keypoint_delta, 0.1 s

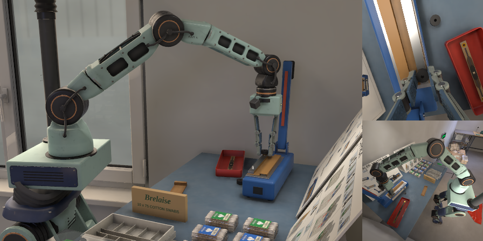R 275 365 1266, 1 100 1, -93 1 37, 23. Base. Camera 463, 0 20 98, 100 1 0

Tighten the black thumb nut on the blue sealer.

R499499500481500490518500507 B500500500
